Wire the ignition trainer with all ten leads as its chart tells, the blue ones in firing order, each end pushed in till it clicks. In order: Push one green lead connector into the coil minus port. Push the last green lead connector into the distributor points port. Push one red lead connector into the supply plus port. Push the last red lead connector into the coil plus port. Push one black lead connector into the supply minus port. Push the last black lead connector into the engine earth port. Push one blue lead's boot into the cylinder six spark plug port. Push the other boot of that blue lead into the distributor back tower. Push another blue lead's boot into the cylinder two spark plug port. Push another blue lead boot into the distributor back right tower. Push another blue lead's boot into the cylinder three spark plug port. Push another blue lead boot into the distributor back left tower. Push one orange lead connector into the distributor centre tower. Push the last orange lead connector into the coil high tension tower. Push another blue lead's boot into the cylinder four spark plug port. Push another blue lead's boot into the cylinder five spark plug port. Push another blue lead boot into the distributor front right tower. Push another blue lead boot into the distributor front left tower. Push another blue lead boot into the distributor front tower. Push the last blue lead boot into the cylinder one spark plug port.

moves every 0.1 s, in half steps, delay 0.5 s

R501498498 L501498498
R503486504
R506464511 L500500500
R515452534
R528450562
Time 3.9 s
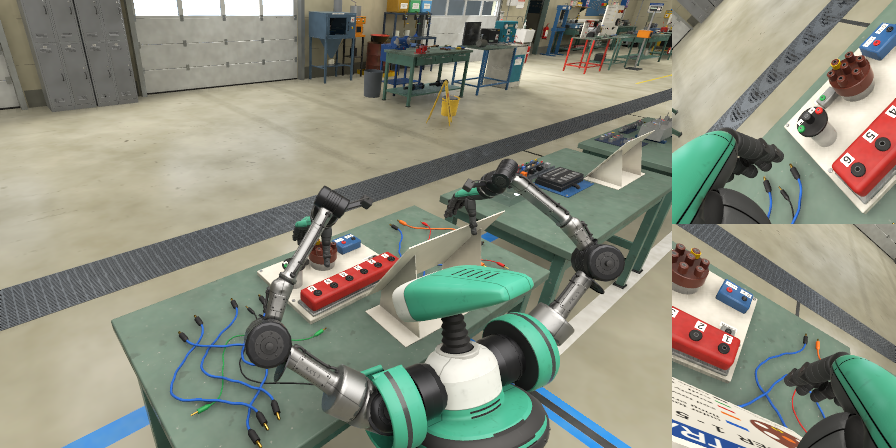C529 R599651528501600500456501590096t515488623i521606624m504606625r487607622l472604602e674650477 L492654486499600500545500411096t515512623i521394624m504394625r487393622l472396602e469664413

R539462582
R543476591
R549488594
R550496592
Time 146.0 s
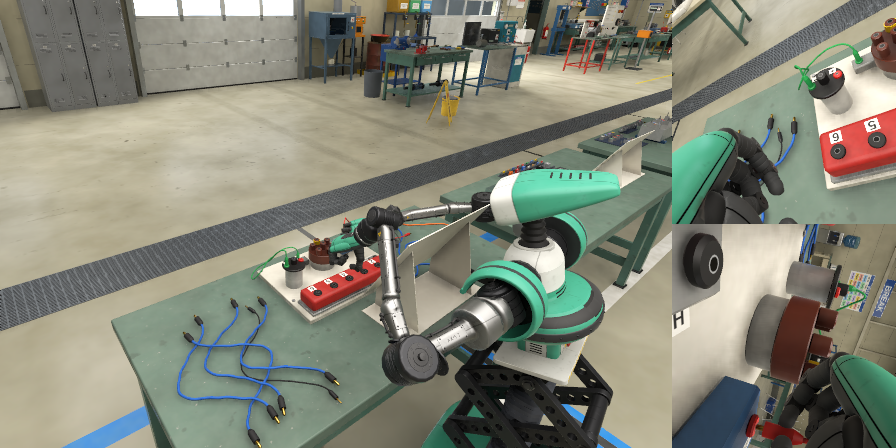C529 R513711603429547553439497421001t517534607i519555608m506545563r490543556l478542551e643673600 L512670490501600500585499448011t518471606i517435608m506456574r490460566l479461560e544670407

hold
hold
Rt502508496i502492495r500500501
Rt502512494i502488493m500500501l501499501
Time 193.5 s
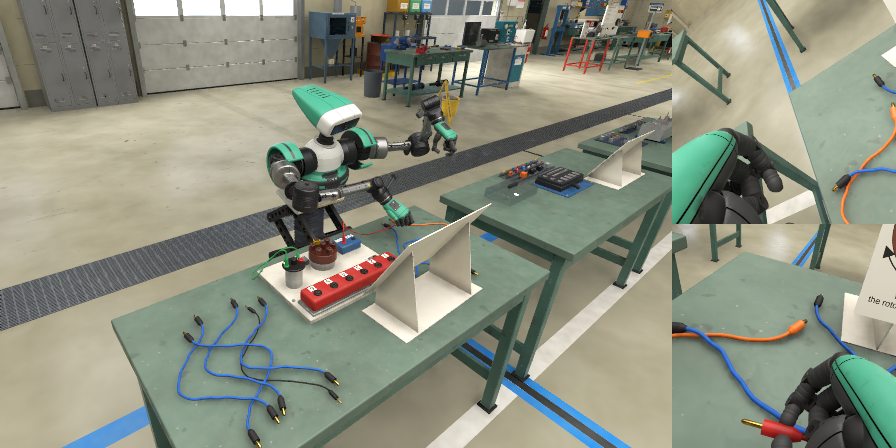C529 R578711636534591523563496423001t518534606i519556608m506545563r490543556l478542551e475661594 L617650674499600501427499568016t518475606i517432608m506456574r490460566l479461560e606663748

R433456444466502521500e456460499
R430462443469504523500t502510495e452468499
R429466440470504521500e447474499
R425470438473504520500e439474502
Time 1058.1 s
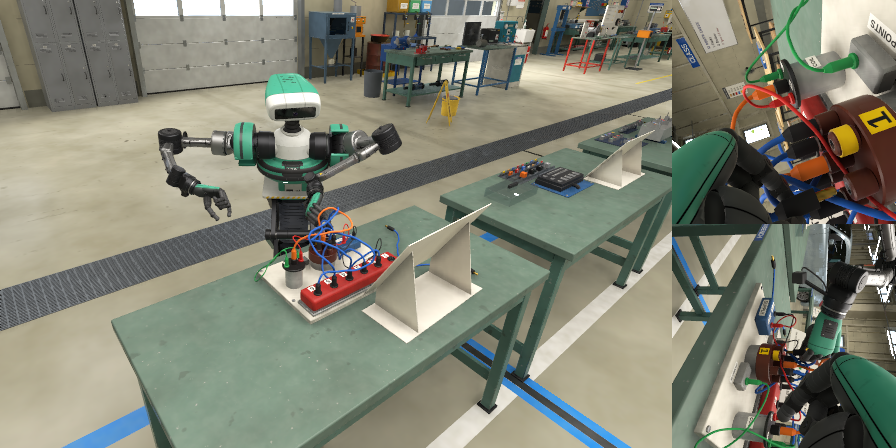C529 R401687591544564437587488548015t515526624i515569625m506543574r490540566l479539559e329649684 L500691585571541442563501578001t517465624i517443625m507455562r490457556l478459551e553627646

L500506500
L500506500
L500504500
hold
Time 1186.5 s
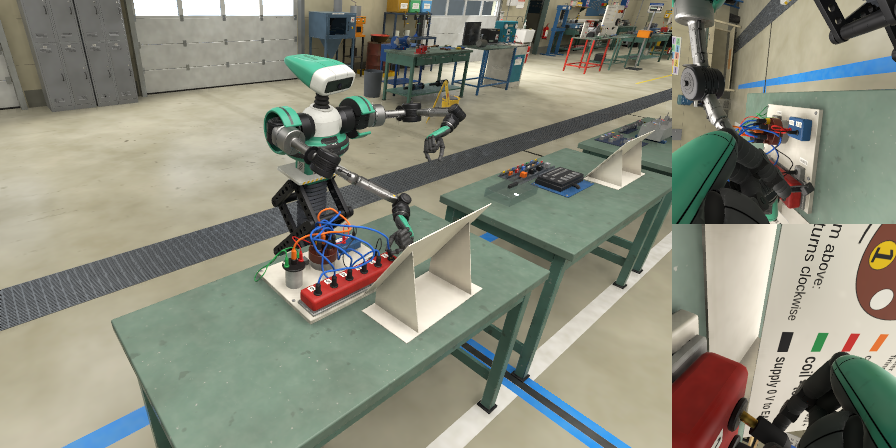C529 R554702565432539438568502427003t515533624i516558625m506545562r490543556l478542551e494644623 L610655677506582444599500511016t515475624i515431625m506457574r490460566l479461559e598631776

R506498507i502488496
R506498507t501510497i502489496
R506500507
R506502507
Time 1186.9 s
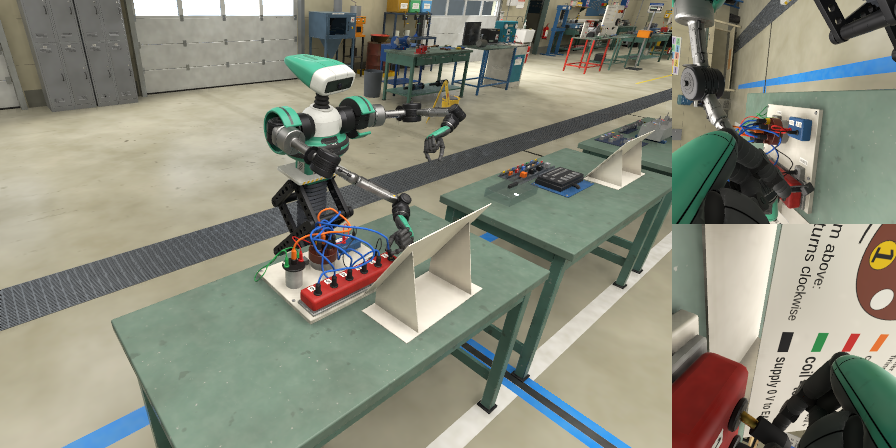C529 R554702565432539438568502427004t515533624i517558626m506545562r490543556l478542551e494644623 L610655677506582444599500511016t515475624i515431625m506457574r490460566l479461559e598631776

R506502507t501510497
R507502508i502490496
R506506505i502490497
R503508504
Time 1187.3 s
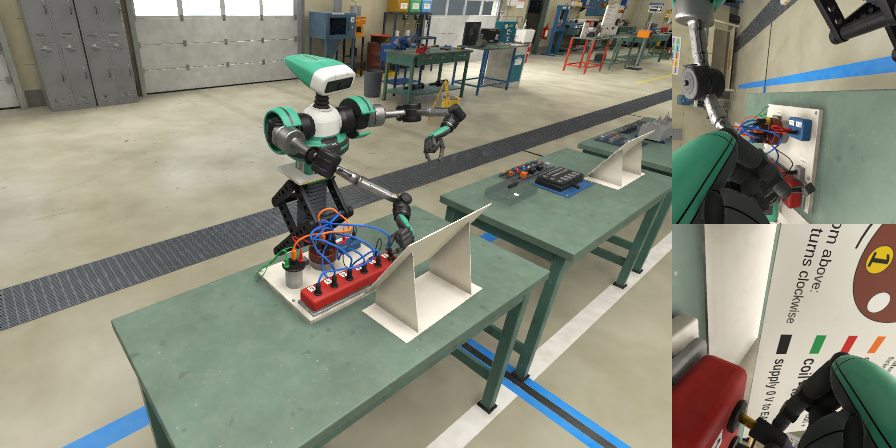C529 R555702567432539438568502427004t515532624i516558626m506545562r490543556l478542551e495644624 L610655677506582444599500511016t515475624i515431625m506457574r490460566l479461559e598631776

R502508501
R502510501
R499510502
R499508502
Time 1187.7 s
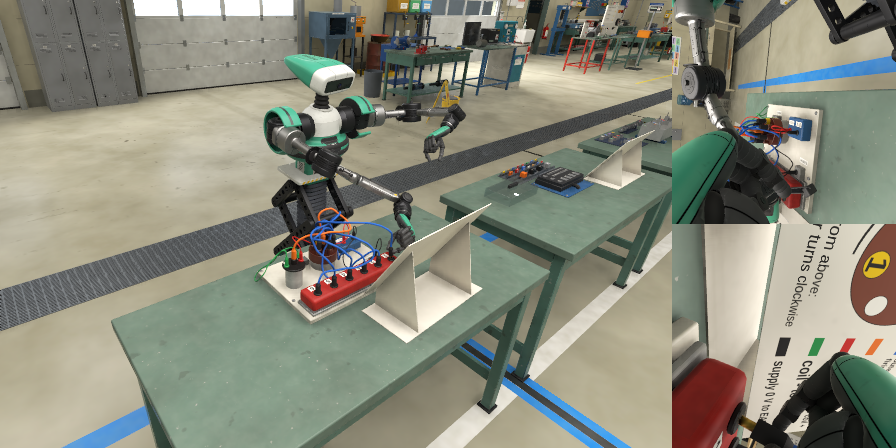C529 R556702568432539438568502427004t515532624i516558625m506545562r490543556l478542551e496645625 L610655677506582444599500511016t515475624i515431625m506457574r490460566l479461559e598631776

hold
hold
Rt502511497i502487495m500500501
Rt503521492i504477490m500500502r500499501l501499501
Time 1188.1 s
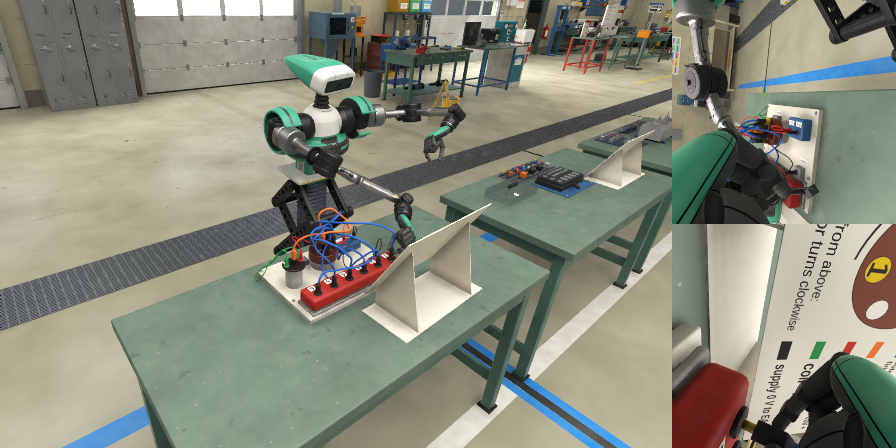C529 R557703568432539438568502427004t515533624i516559626m506545562r490543556l478542551e497646626 L610655677506582444599500511016t515475624i515431625m506457574r490460566l479461559e598631776

Rt505533485i507467482
R499504502502494501500t505535483i507465480
R498506504502488501500t505535483m500500499r499501499
R496508503500484500500l500501499
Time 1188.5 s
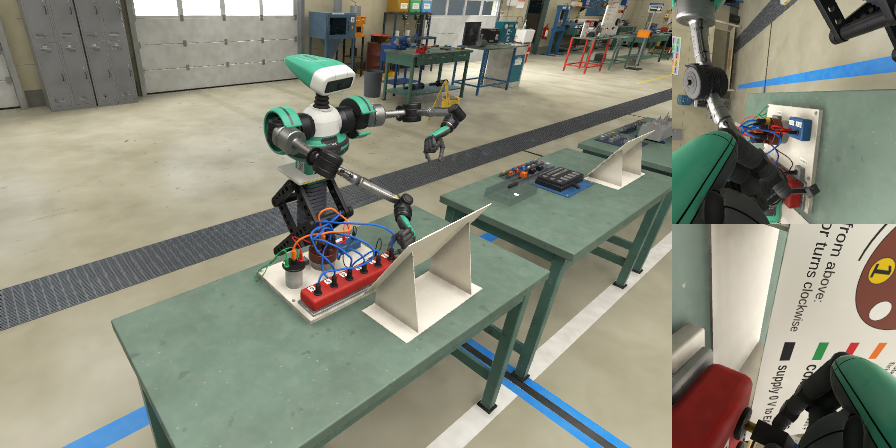C529 R557704568432539438568502427004t515533624i516559626m506545562r490543556l478542551e497646626 L610655677506582444599500511016t515475624i515431625m506457574r490460566l479461559e598631776

R496510505500484500500i507465480
R496510505502484501500
R496512505502484501500
R494514504502484501500
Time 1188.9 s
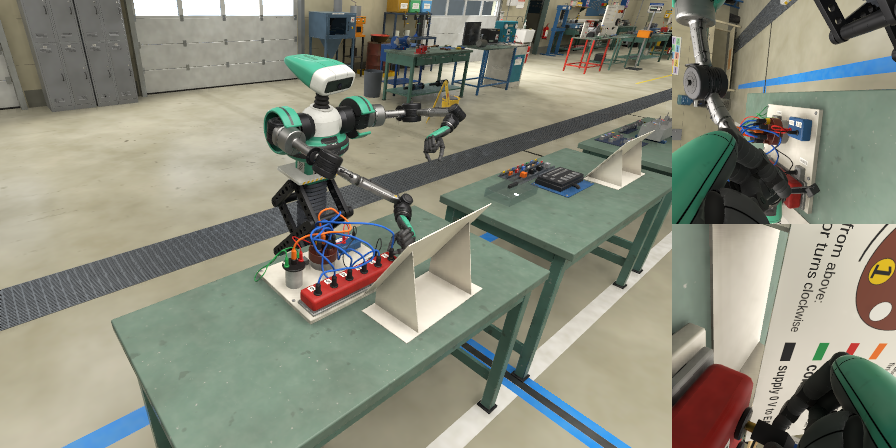C529 R557704568434539436570502429003t515534624i516558625m506545564r490542557l479541552e495645624 L610655677506582444599500511016t515475624i515431625m506457574r490460566l479461559e598631776

R494514504504484500500e473504478
R494516504504484500500e470506479
R494516504502484501500
R494518504502482501500
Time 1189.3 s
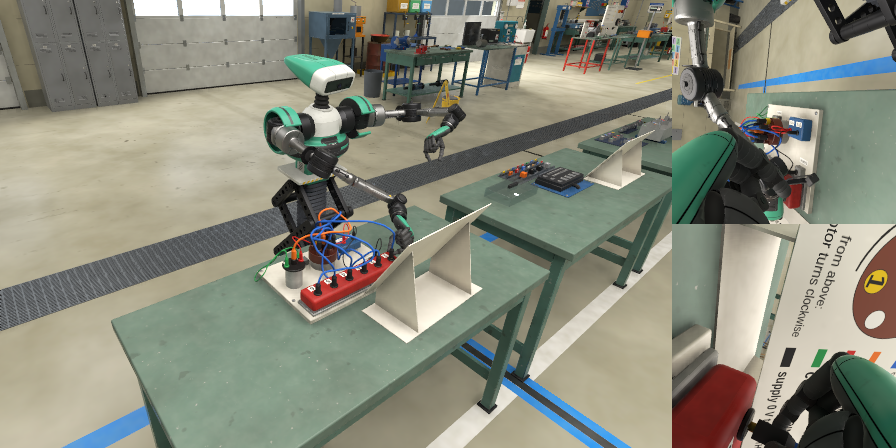C529 R557704568442539428578502438002t515534623i516558625m506545563r489543556l478542551e490643619 L610655677506582444599500511016t515475624i515431625m506457574r490460566l479461559e598631776

R493520506504484502500
R492522503504490502500
R495520502
R494518504
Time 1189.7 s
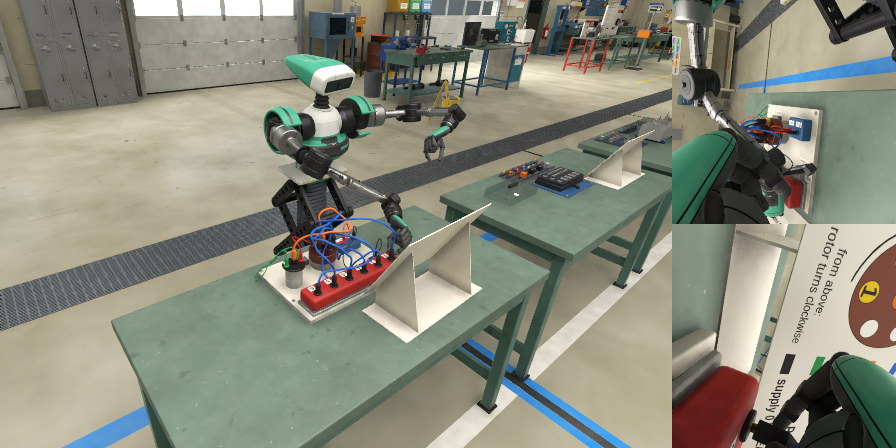C529 R557705568451539422585501447002t514535623i516558626m506545563r489543556l478542551e485642615 L610655677506582444599500511016t515475624i515431625m506457574r490460566l479461559e598631776

R494520504
Rt508533484
Rt506533484
R495520502
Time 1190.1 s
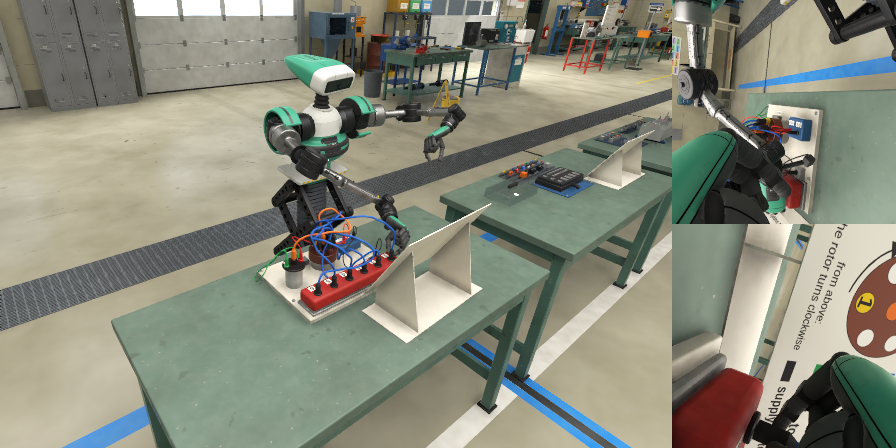C529 R557706568459539418590501456002t514535623i516558626m506545563r489543556l478542551e482641613 L610655677506582444599500511016t515475624i515431625m506457574r490460566l479461559e598631776

hold
Rt505529487i506468484
R494512504t502513496i502486495
R496504505t500499500i500501500
R502488514t500498500
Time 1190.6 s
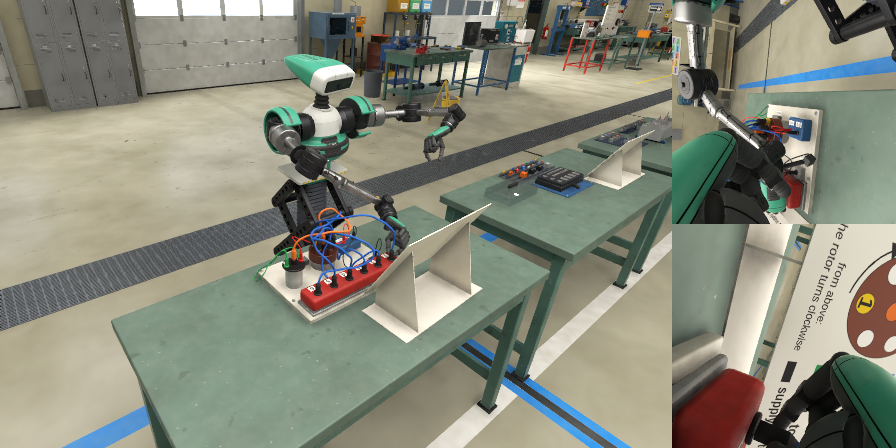C529 R557706568459538417590501456002t513535623i516559626m506545563r489543556l478542551e482642613 L610655677506582444599500511016t515475624i515431625m506457574r490460566l479461559e598631776

R509466528t500497500i500500499
R515432538t500497500i500500499
R517406539t501494501i499506500m500500502r500499502l500499501e501448498
R513394533t502494501i500507500m500499507r500498506l501498505e499440497
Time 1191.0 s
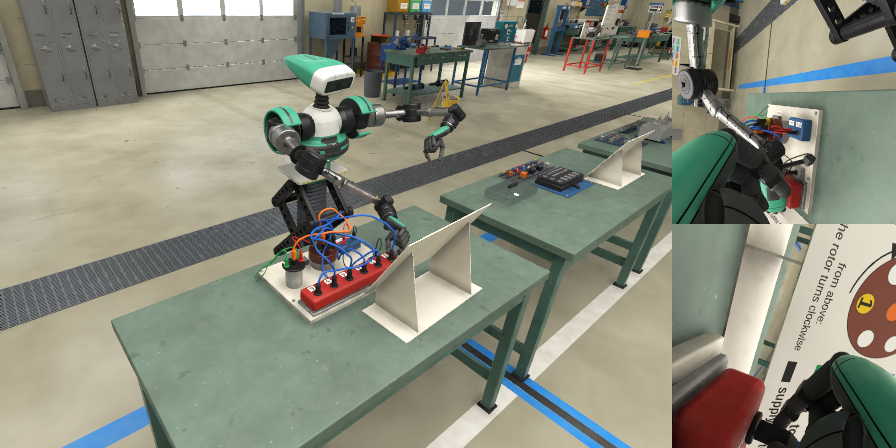C529 R556706568459539418590501456003t513535623i515561626m506545563r489543556l478542551e481641613 L610655677506582444599500511016t515475624i515431625m506457574r490460566l479461559e598631776

R509390524501500503500i500505500m500500505r500499504l500499503e495440497
R503390517503502504500i500502500m500500503r501497504l501498505e490444498
R500386513505504504500m500499504r501498504l501499504e493446501
R494388513506506507500l501499504e492448503
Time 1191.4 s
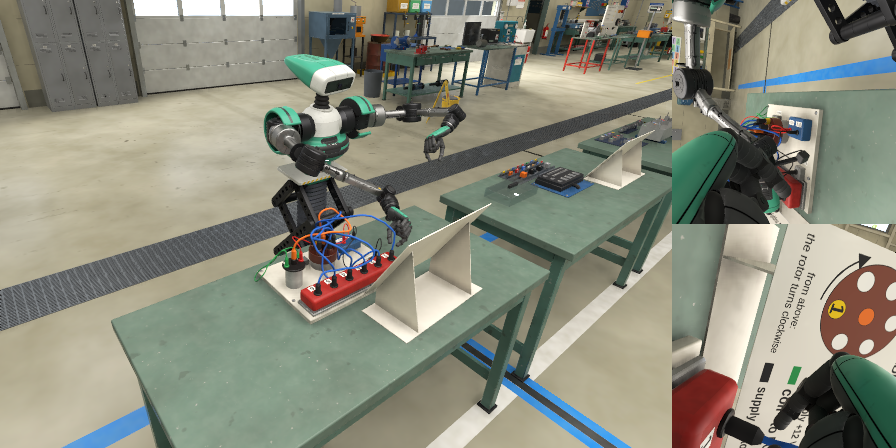C529 R559693575459540418590502456008t513531623i515563625m506545563r489543556l478542551e482635612 L610655677506582444599500511016t515475624i515431625m506457574r490460566l479461559e598631776

R488388512508506511500m500500505r500500502e493448506
R471412519516510517500m500500502r500500502e489456504
R450440527523516522500m500501502l500500501e487462505
R436472538527518526500r500501501
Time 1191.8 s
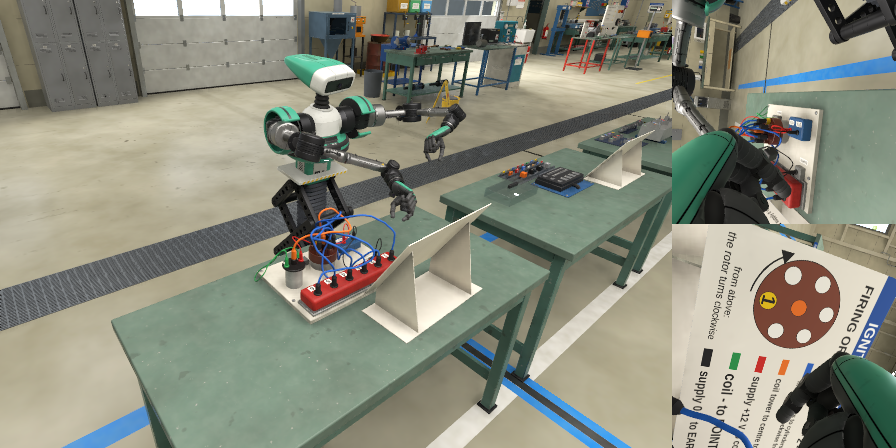C529 R560670580457541419589505455014t515527624i515568626m507544569r490540562l479539557e480623612 L610655677506582444599500511016t515475624i515431625m506457574r490460566l479461559e598631776

R431490547530520530500
R435504549532520531500e500486504
R441512545532522531500e506474511
R454526536528520529500e511476514
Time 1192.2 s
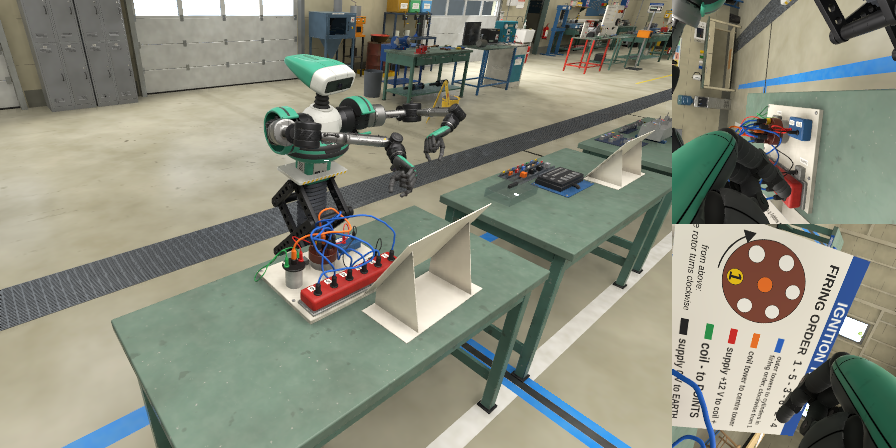C529 R554651584447544428584520450014t515527624i515568626m507543573r491539565l479539559e477613613 L610655677506582444599500511016t515475624i515431625m506457574r490460566l479461559e598631776

R468540527524516524500e516484514
R477544516516512517500e515490511
R487538509509508509500e507492508
R494522504e506490507
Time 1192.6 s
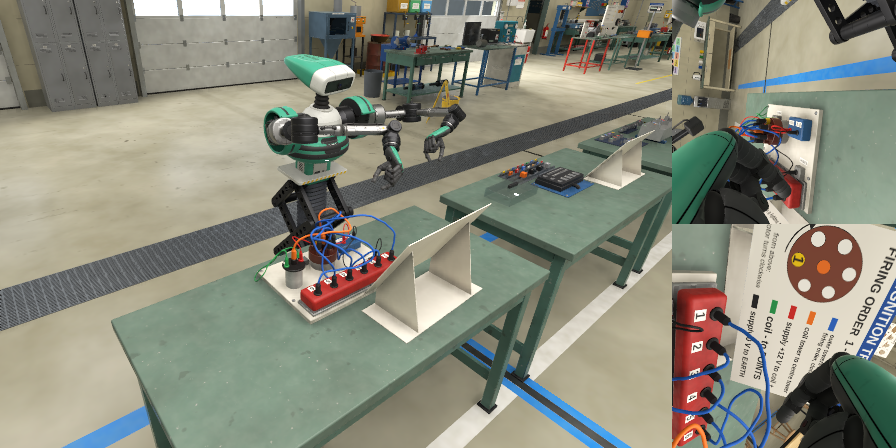C529 R539651595429545447570549448014t515527624i515568626m507544574r491540566l479539560e476609613 L610655677506582444599500511016t515475624i515431625m506457574r490460566l479461559e598632776

R497508501
hold
hold
R508488517501496498500t501498500i500501500e504482511
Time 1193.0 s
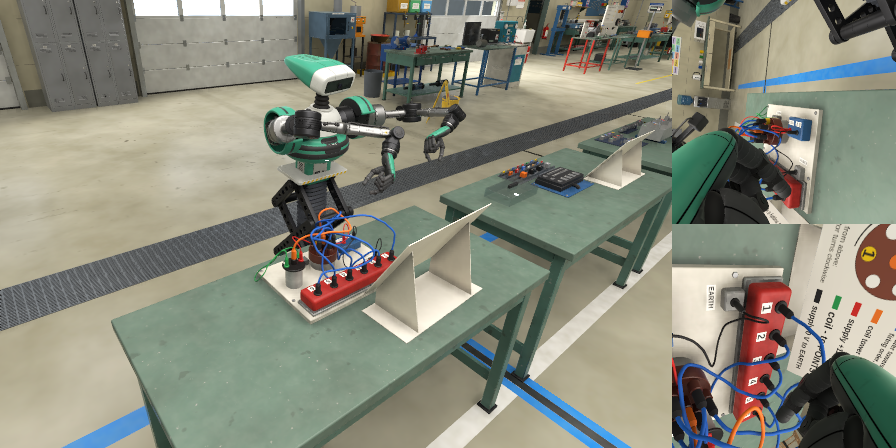C529 R534659600419541458558564450014t515527624i515568626m507544574r491540566l479539560e478606616 L610655677506582444599500511016t515475624i515431625m506457574r490460566l479461559e598631776

R514476535500488500500i500502500e509466522
R511466552500472500500t500498500e498454523
R502464556500458500500e478446518
R490464555500452500500e464450512
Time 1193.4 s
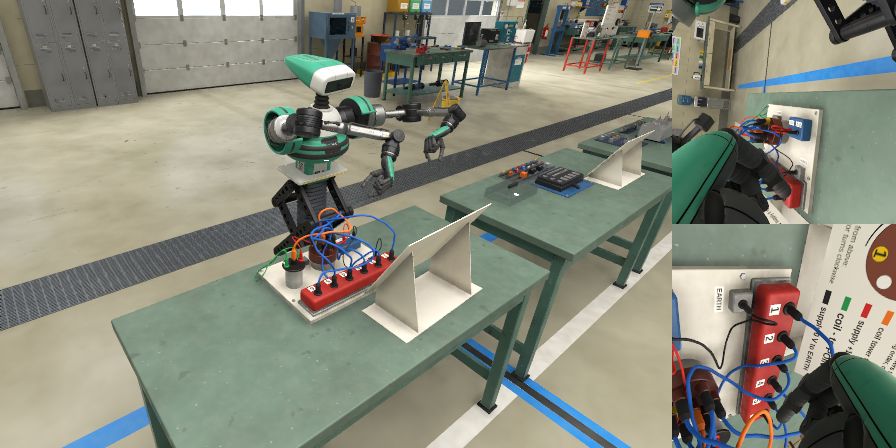C529 R534660600419541459558564449014t515527624i515568626m507544574r491540566l479539560e478605616 L610655677506582444599500511016t515475624i515431625m506457574r490460566l479461559e598631776

R482466551502450501500e453462502
R474468550502450501500e445472494
R469464552500452500500e439474493
R459462554500454500500e435478493
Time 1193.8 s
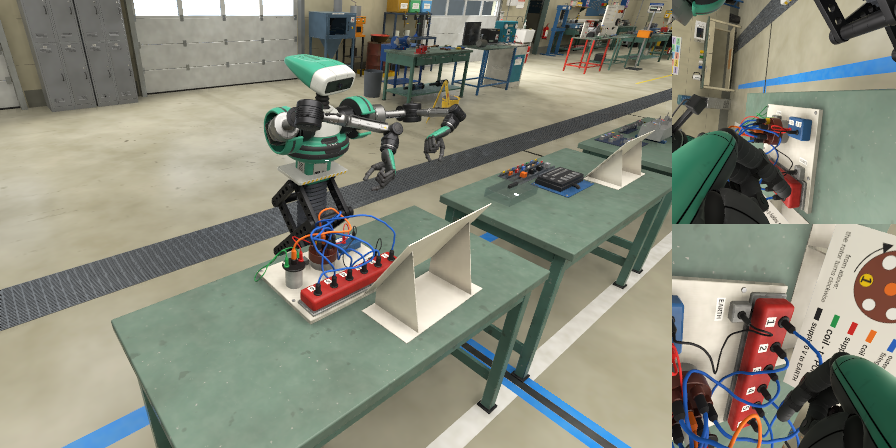C529 R537653609428541444567564462017t515525624i515569626m507544574r491540566l479539560e477596620 L610655677506582444599500511016t515475624i515431625m506457574r490460566l479461559e598631776

R453462557502456501500e431484492
R450460554502464501500e435486496
R452466546502474501500e447490499
R464474534499486502500
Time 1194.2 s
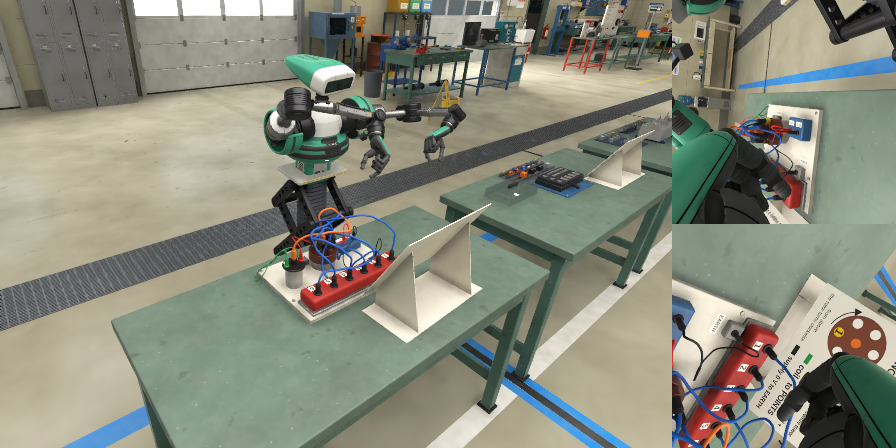C529 R533646619454541421576564489017t515524624i515569626m507544574r491540566l479539560e466588620 L610655677506582444599500510016t515475624i515431625m506457574r490460566l479461559e598631776

R476480522
R488490512
hold
hold
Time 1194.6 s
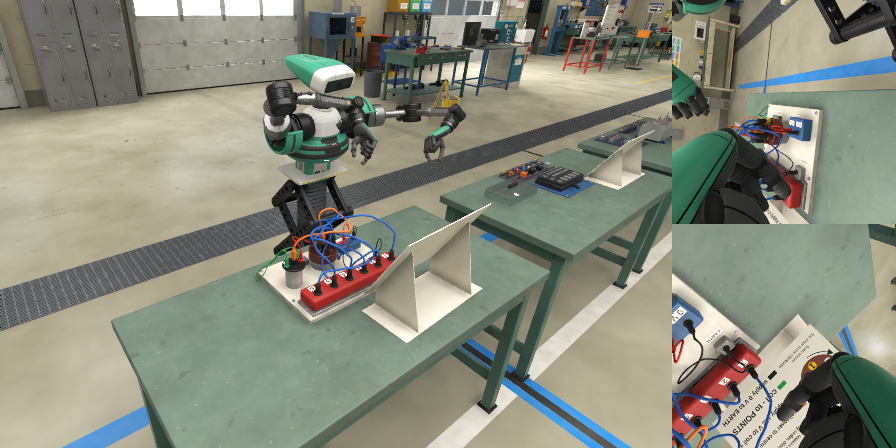C529 R524638630478542412576563511017t515524624i515569626m507544574r491540566l479539560e452585619 L610655677506582444599500510016t515475624i515431625m506457574r490460566l479461559e598631776

hold
hold
hold
hold
